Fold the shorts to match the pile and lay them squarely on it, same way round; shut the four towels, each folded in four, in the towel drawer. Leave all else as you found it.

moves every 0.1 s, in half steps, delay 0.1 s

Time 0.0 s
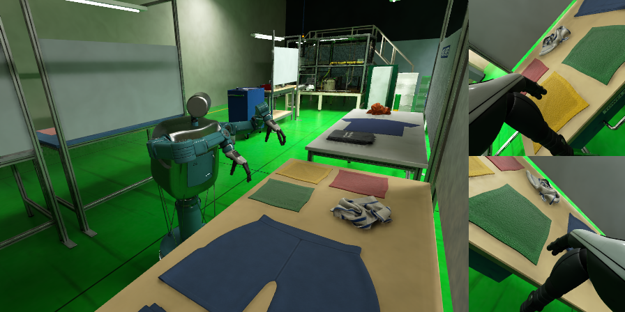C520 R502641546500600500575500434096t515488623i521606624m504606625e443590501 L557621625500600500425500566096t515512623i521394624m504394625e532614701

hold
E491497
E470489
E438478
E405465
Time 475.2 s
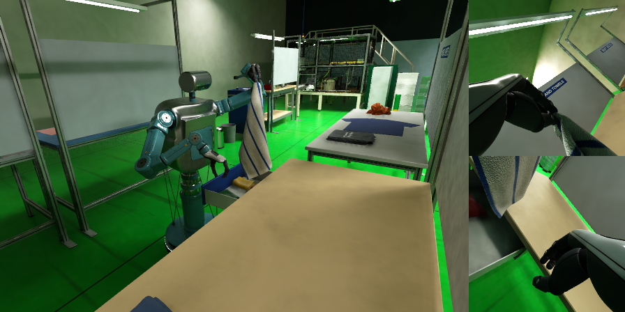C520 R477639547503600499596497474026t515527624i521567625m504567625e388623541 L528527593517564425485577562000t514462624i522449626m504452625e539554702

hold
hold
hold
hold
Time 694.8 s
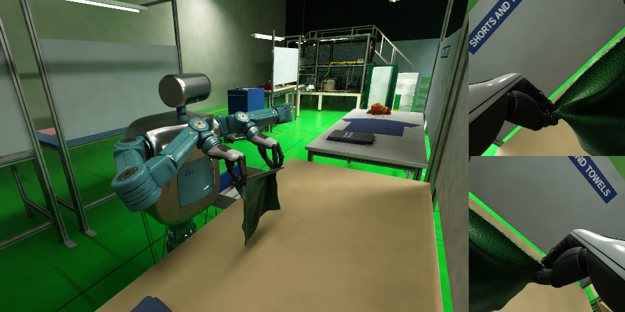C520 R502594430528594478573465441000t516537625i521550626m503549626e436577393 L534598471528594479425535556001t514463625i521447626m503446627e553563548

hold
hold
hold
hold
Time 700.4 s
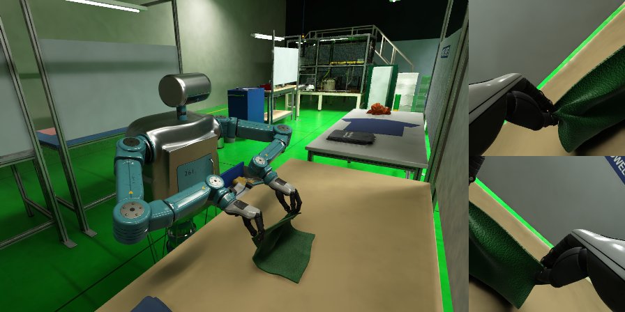C520 R514639420533591475572458444000t516537625i522550626m503549626e428603394 L548641459527594479426534558001t514463625i521447626m503447627e553590546

R462540528503500505500e492520506 L469536528511500513500
R460540528e492518506 L468536529511500513500i497528485
R463538529502500504500 L469534528511500513500
R466534526504500504500 L472532525511500513500
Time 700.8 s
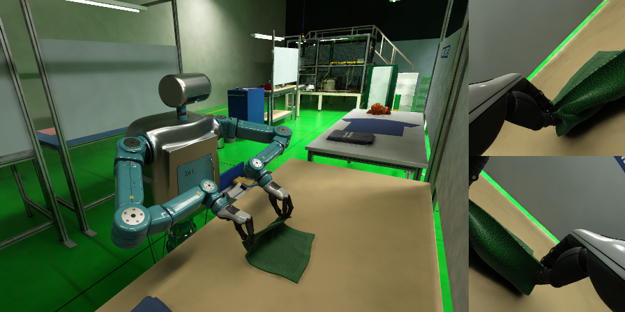C520 R506647426531592476573461443000t516537625i522550626m503549626e426607396 L541648465518597486423523560001t514463626i521448626m503447627e553592547

R469530522 L474528524510500511500
R470528521502500504500 L477524520509500509500
R474526520502500504500 L478522520508498507500
R479522517502500504500 L482520518508498507500
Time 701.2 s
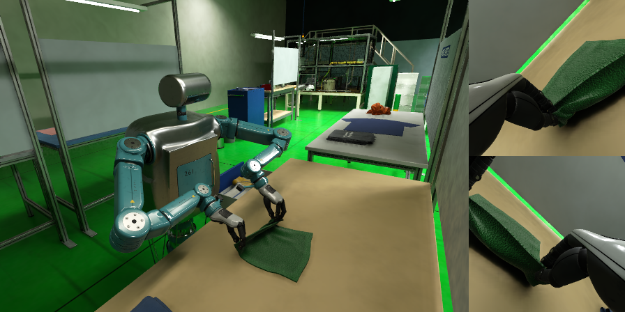C520 R499653432529593478573464443000t516537625i522550626m503549626e424612397 L535654469510599492422513561001t514463626i521448626m503447627e553595548

R480518514 L483516515505500506500
R483514511501500502500 L487514513504500504500e501500502
R488510508 L493508508504500503500
L497504504
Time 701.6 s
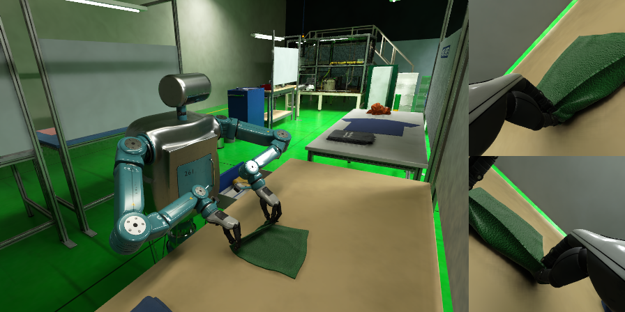C520 R496657435527594479574465442000t516537625i522550626m503549626e423615399 L531657473506600495421508561001t514464626i521448626m503447627e552596548

hold
R499500498
R499498498 L503500501
R501492497501500502500 L503496501
R504484496502498504500e505484493 L503492501501498502500
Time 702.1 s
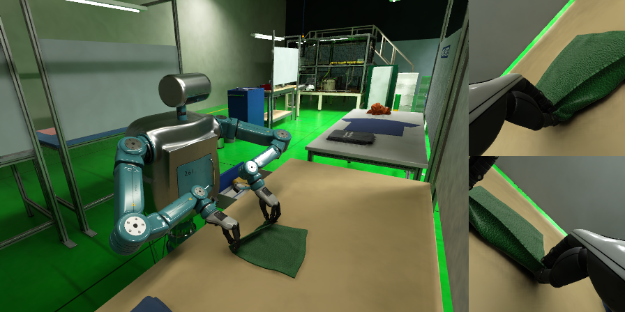C520 R495658435527594479574466442000t516537625i522550626m503549626e423615399 L531658473506600496421507561001t514464626i521448626m503447627e552596547

R508478494503496505500e506478490 L503490501
R510474493505496506500e504478489 L503488501501498502500
R513472494505496506500e506478490 L504486500501498502500
R518470491505496506500 L506486499501496502500
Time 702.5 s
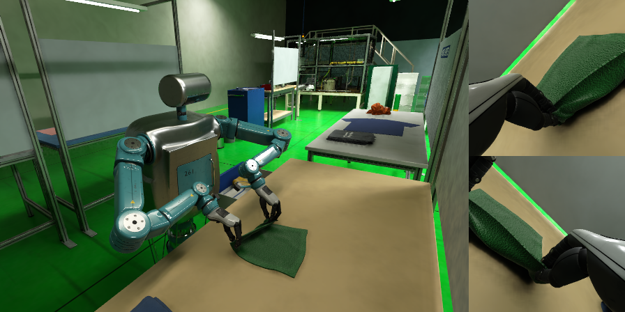C520 R497654434524595481576469443000t516537625i522550626m503549626e424612397 L531656473504600496420506560001t514464626i521448626m503448627e553595547

R522468487505494506500 L505486497504496503500
R526468485506494508500 L507484496504496503500
R531470482505494511500 L509484496502494504500
R539472479508494512500 L513484496502494504500
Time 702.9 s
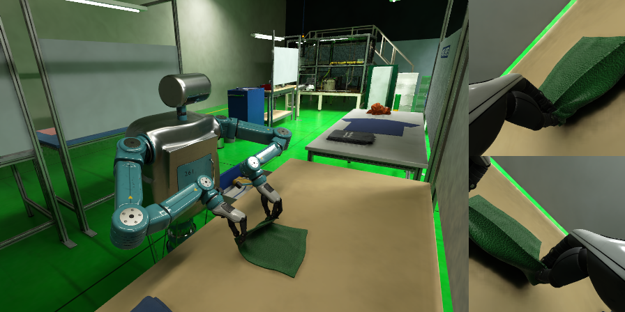C520 R501647432520597486579475444000t516537625i522550626m503549626e426606395 L532653472503600498419504558001t514464626i521448626m503448627e553593547

R544472476509494513500 L516486492502494504500
R547474473509494513500e521464497 L520488490501494502500t507456477
R550482471509494513500e523468497 L522490489501494502500
R550490471509494513500e525476501 L524492490502494504500
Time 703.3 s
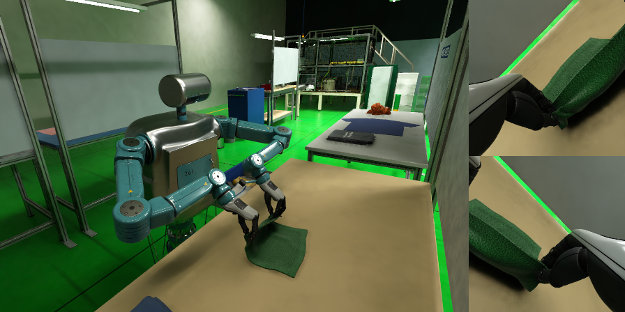C520 R509642428511599492584486447000t516537625i522550626m503549626e430600394 L535650471501600499416501554001t514464626i521448626m503448627e553591547

R550500471510492515500 L526500489504492503500
R550510471510492515500 L528504489504492503500
R550522471510492515500 L528510489503494505500
R550528471508492516500 L530514488503494505500
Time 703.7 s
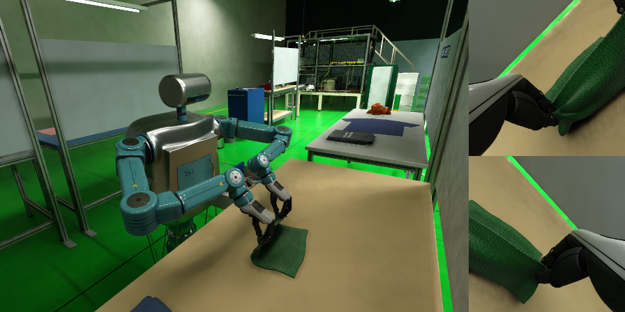C520 R520642422500600500587500451000t516537625i522550626m503549626e436596395 L541649469499600501413499550001t513464626i521448626m503448627e553591546

R547532473508492516500 L530516488502494504500e498498492
R541534475508492516500 L526516489502494504500
R536534478507494514500 L524516490502494504500
R533534481505494511500 L522518491
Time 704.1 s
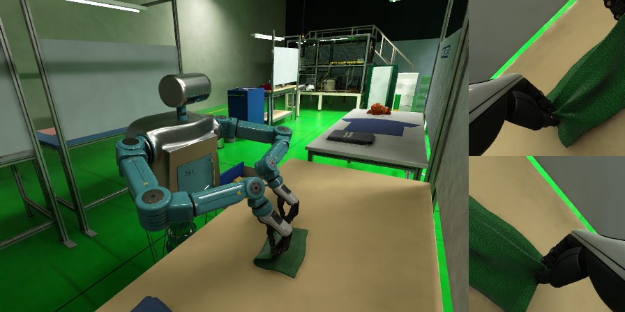C520 R529648417488599506589514456000t516537625i522550626m503549626e444596400 L547652466495600502411495546001t513464626i521448626m503448627e553591545

R528532484503496510500 L520518490501498502500
R522530487502496508500 L516518492501498502500
R517528489504496507500 L513516494502498504500
R513524491503498505500 L509514496
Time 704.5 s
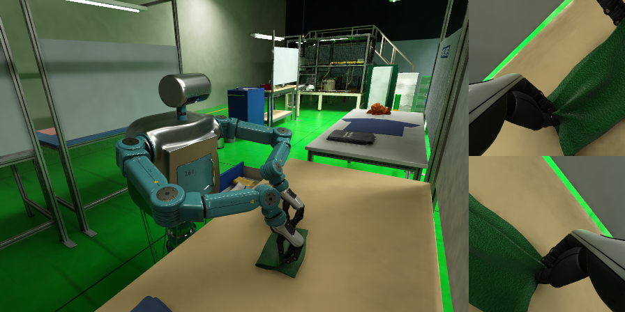C520 R535654414480598509589522460000t516537625i522550626m503549626e451597405 L551655464493600503410493544001t513464626i521448626m503448626e552592543

R510520493500498504500 L507512496503498501500
R506516495500498504500 L505510497
R503510496 L504506498500498500500
hold
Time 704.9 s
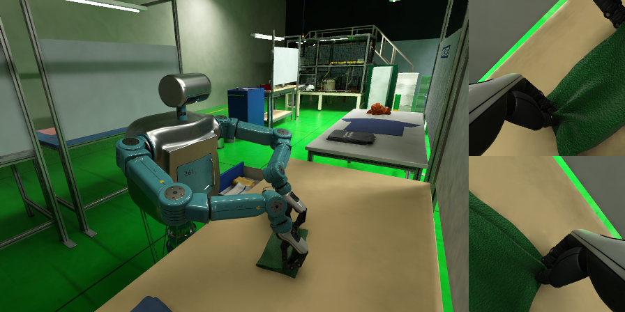C520 R537658413476597510589526462000t516537625i522550626m503549626e455599409 L552658463492600504410491543001t513464626i521448626m503448626e552594542

hold
hold
Rt504537481i497477488m502489492 Lt506461480i498523488m501513492
Rt501518492i499494496m501502497 Lt504481492i499507496m501500497
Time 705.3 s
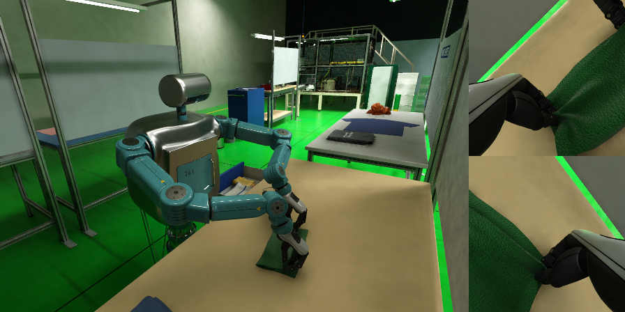C520 R537658413476596510589526462000t516537625i522550626m503549626e455599409 L552658463492600503410491542001t513464626i521448626m503448626e552594542

Rt499493499i500514501m501516500 Lt503505498i500487500m502487499
Rt499484500i499519501m500521501 Lt503514499i500480500m503481500
Rt499481500i499521499m501518500 Lt502517499i500480499m502482499
Rt500488500i500512499m501511500 L500500500t500512500i500489499m501490500
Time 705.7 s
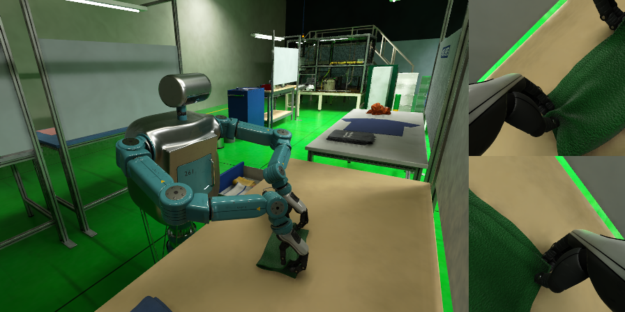C520 R537659413476596510589526462028t515525624i521568626m503568625e455599409 L553658463492600504410491542029t515475624i521431625m504430625e552594542

Rt500496500i500504499m501504500 Lt500504500i500497500m500497500
Lm500501500
Rt500501500i500499500
Lm500501500
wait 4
R500490500500498500500 L500490500500502500500
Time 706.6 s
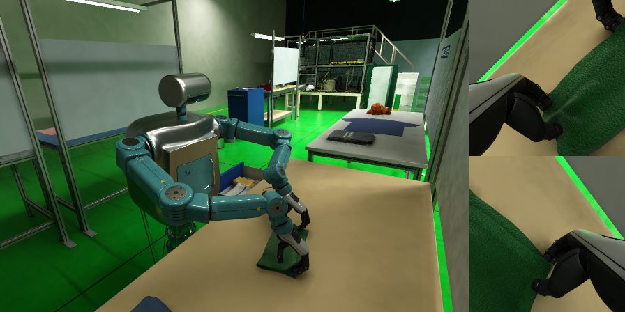C520 R537658413476596510589526462036t515522624i521572625m504572625e455599409 L553658463492600504410491542036t515479624i521427625m504428625e552594542

R502472499498496496500 L498472501500504500500
R502452499498492492500 L498450501499508498500
R500438500497488490500e484470477 L498438501498514496500e509462513
R497436499497482490500 L501436502498520496500
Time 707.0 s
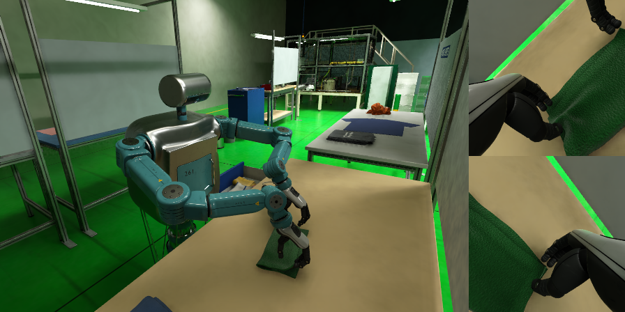C520 R538651413479597508591522466036t515522624i521572625m504572625e454597407 L552651463493600503412492546036t515479624i521428625m504428625e553591543

R494442501497476490500 L501444502498526496500
R490450503499474489500 L504452503496530497500
R486456503499474489500 L506458504496530497500
R479464503500474491500 L508464503496530497500
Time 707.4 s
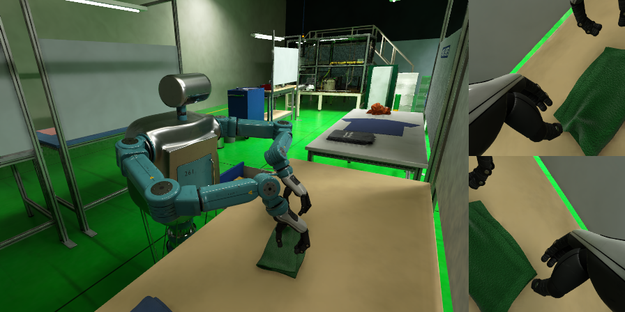C520 R537640413486599503597515482036t515522624i521572625m504572625e449592402 L553639463496600502422496562036t515479624i521428625m504428625e554584548

R476472505498472492500 L510472502496530496500
R476480505498474492500 L509482505496528497500
R478488504499480494500 L509490505498522496500
R484496503500488496500 L508496503499514498500
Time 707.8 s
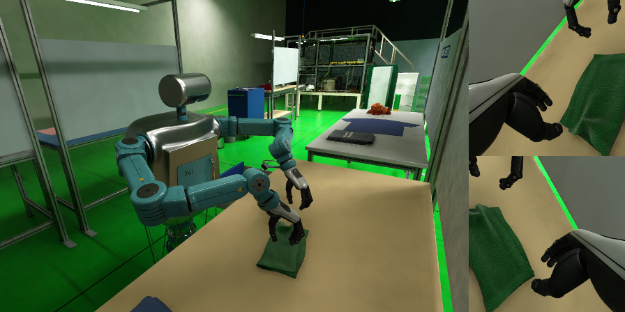C520 R532634414492600500600508500036t515522624i521572625m504572625e442591397 L555634464499600500436499577036t515479624i521428625m504428625e555582555

hold
hold
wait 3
L498502501
hold
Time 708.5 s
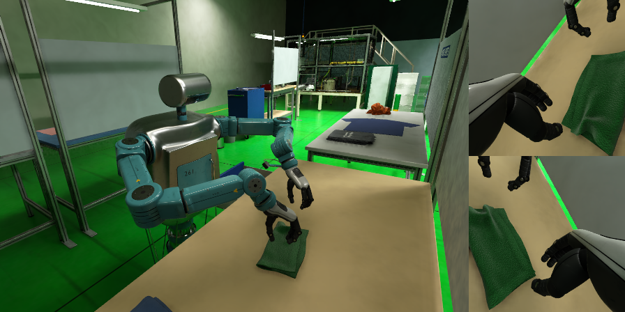C520 R531634414493600500600507504036t515522624i521572625m504572625e440591396 L556634464500600500440500580036t515479624i521428625m504428625e555582556

hold
hold
R497500504500494500500t500498500i500502500m500502500 L501500497500506500500t500502500i500498500m500498500
R494500505500488500500 L504500494500512500500
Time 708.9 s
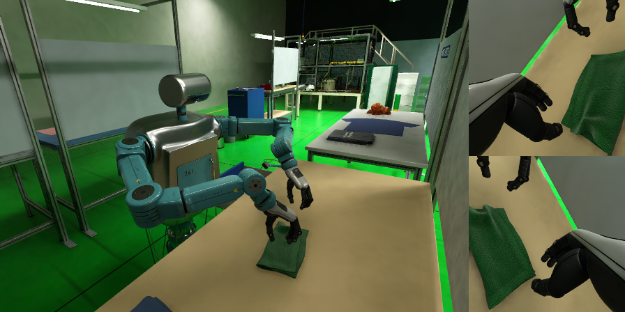C520 R530634414493600499600507505036t515521624i521573625m504573625e440591396 L555634464500600500441500581037t515479624i521427625m504428625e555582556

R491500509502484499500 L505500493500516500500
R488502512502480499500 L506500490500518500500
R487502513502478499500 L508502489500520500500e500494500
R487504513500474500500 L506504486500522500500e500494496
